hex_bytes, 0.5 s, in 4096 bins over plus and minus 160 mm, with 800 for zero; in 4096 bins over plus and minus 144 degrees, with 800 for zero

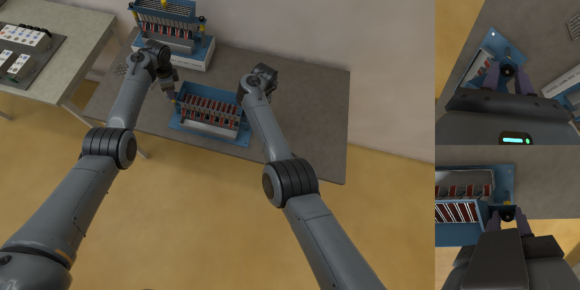R 143 696 414, 0 100 0, 99 0 -11, 35. L -195 695 509, 0 100 0, -23 0 97, 35. Base. Camera 866, 0 93 36, 100 0 0

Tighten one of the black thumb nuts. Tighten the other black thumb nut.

8077FB8007FF80147CA127FF7FD8017FE800479A0B800800800
